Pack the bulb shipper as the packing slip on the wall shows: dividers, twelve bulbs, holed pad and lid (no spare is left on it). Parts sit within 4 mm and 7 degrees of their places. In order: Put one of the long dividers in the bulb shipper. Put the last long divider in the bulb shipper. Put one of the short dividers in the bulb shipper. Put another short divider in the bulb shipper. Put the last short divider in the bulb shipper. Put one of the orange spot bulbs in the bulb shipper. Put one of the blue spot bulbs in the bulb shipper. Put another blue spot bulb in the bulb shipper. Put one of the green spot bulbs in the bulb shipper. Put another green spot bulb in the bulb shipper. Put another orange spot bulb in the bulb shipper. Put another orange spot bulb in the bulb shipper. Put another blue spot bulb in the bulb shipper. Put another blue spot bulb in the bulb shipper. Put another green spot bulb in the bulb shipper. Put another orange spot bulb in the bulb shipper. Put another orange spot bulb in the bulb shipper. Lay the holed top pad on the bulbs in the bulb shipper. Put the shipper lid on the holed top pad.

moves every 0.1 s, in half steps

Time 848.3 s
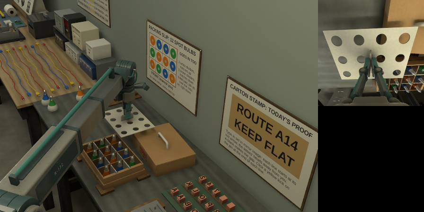C530 R462721607500600500551500414003e454666583

R461504358
R461504358500498500500
R461502358
R461502360498496500500
R462502368
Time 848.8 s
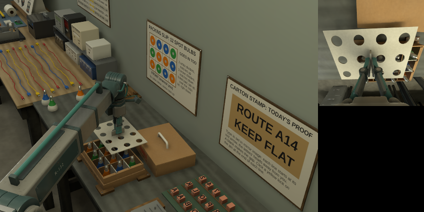C530 R455722579500600501552501414003e446667555

R466502381
R473502407
R481502434
R489502463
hold
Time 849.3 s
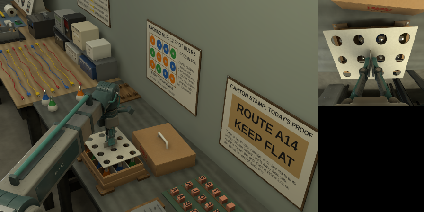C530 R450722562500600500553500415003e441668538

hold
R500500498
hold
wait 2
R500510500
R500520502
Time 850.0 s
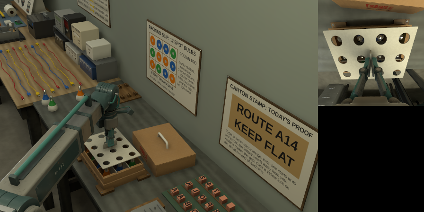C530 R450723561500600500553500415003e441668538

R500536502
R500544502
R500544500
R500536500
hold
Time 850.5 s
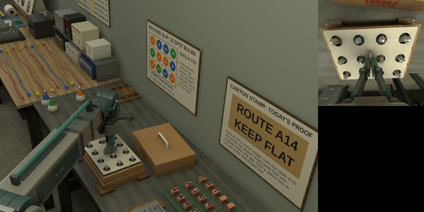C530 R450730561500600500553500415003e441674538

R500510500
hold
hold
R500502500500500500510
R500502500500500500506
hold
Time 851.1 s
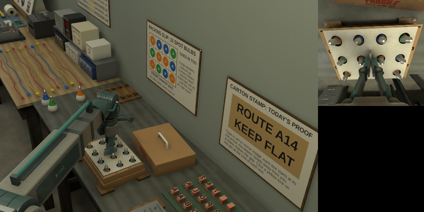C530 R450731561500600500553500415009e441675538

hold
R500498500
R500486500
R500472500500498500500
R504448501500490500500
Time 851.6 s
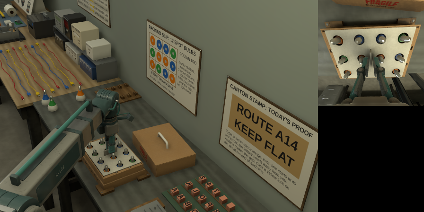C530 R450729561500600500553500415012e441674538

R510432503500478500500
R525432509500466500500
R541444517500456500500
R556462523500452500500
R564476528500448500528
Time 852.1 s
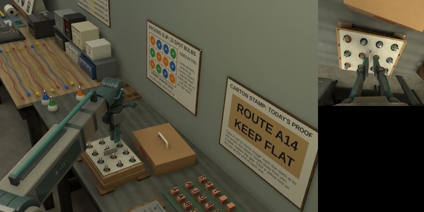C530 R456718564500600500572500431012e445664540

R570488527500448500500
R570494529500448500500
R572498529500448498500
R570500529500448498500
R572500529500446498500
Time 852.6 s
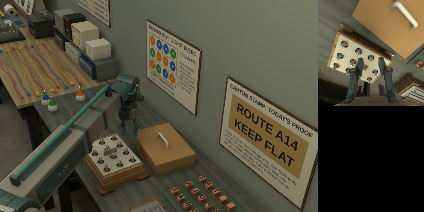C530 R470717569500600500592500460040e458663546

R570500529500446500500
R570500529500448500500
R570500529500448500500
R570500529500448500500
R572500529500448498500
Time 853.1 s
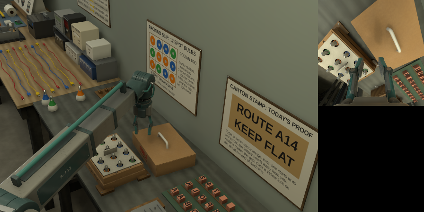C530 R484717575500600500600500495040e470663552

R572500529500448498500
R570500529500446498500
R570500529500446500500
R570498529500448500500
R562498526500456500500
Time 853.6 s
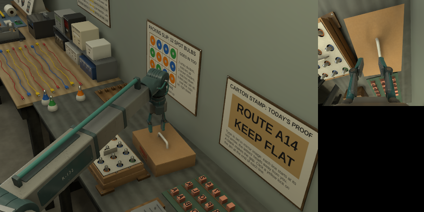C530 R497717580500600500595500530040e483662559

R551500521500464500500
R532500512500476500500
hold
hold
hold
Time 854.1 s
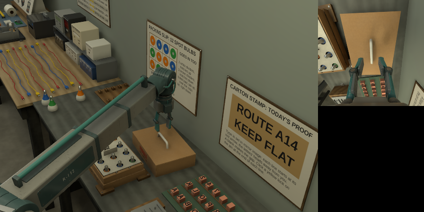C530 R503717582500600500590500543040e489662562

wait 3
R500508500
R502518500
R502538500
R504554499
R502566500
